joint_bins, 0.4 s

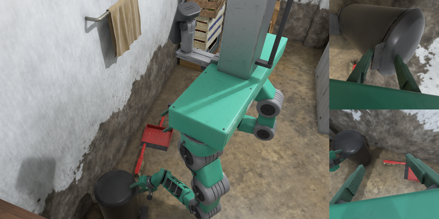R joints -7 -45 25 119 38 -66 156, 393 -118 629, 62 36 -69, 64 -75 19, 104. L joints -23 -27 16 73 -42 -49 9, 378 222 364, 64 33 -70, 62 32 72, 52. Torso joints 73. Base. Camera -205 741 1758, 41 -59 -70, -83 -56 -1

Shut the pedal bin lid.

128 128 128 128 128 128 128 255 128 128 128 128 128 128 128 204 128 128 128 128
